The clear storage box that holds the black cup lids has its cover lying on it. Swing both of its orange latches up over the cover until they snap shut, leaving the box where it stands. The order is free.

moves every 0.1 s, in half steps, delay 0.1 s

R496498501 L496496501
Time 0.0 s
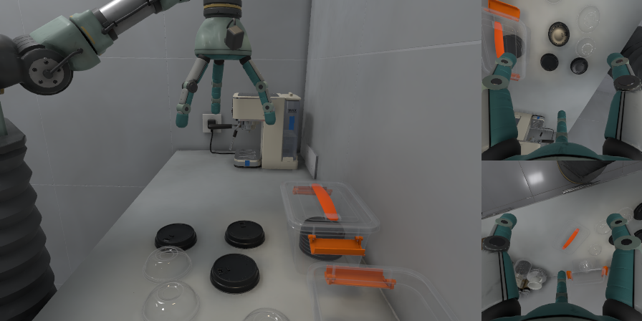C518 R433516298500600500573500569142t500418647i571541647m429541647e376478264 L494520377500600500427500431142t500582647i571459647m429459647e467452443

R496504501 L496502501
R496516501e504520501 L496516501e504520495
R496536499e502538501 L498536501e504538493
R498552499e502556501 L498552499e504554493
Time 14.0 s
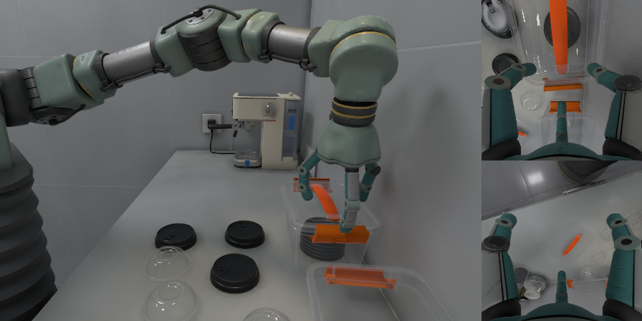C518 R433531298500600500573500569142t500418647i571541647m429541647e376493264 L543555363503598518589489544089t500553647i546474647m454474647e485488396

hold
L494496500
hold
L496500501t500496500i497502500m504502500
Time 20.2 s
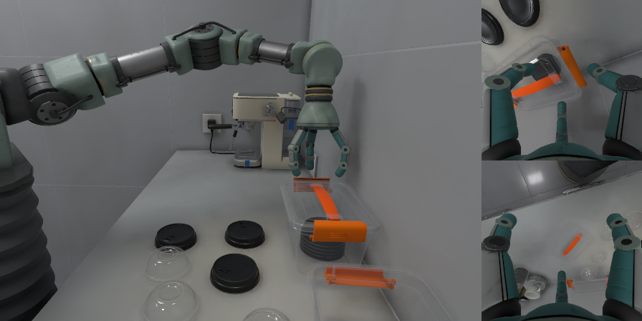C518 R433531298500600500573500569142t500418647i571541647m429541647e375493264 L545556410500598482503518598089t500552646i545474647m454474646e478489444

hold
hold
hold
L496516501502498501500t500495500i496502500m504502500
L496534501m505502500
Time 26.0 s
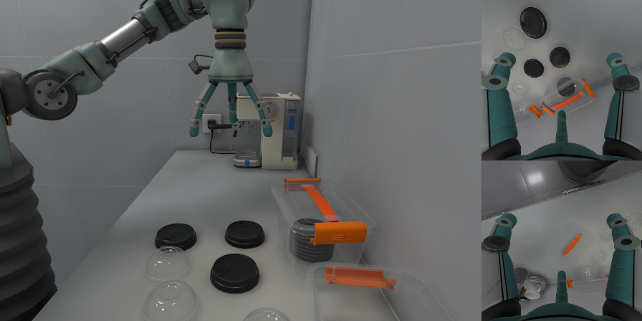C518 R433531298500600500573500569142t500418647i571541647m429541647e376493264 L497530402502600504501496600142t500582647i572459646m429459647e456466459

hold
hold
hold
hold
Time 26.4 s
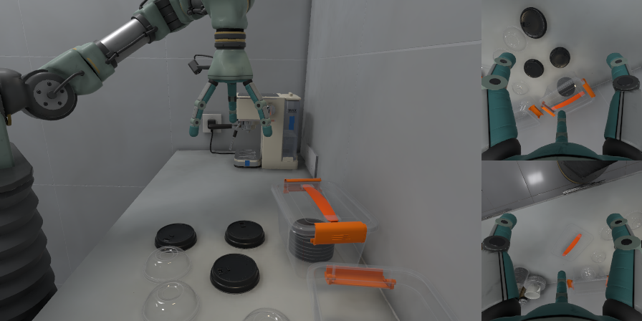C518 R433531298500600500573500569142t500418647i571541647m429541647e376493264 L497530402502600504501496600142t500582647i572459646m429459647e456466459

hold
hold
hold
hold
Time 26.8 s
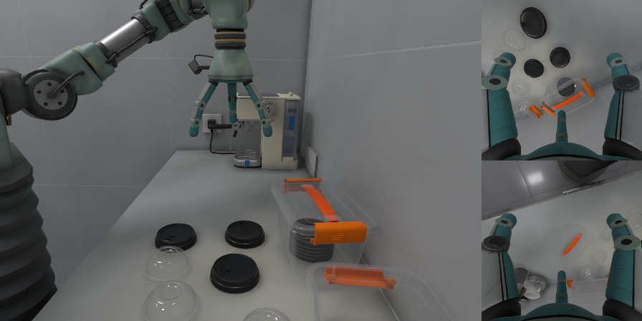C518 R433531298500600500573500569142t500418647i571541647m429541647e376493264 L497530402502600504501496600142t500582647i572459646m429459647e456466459

done
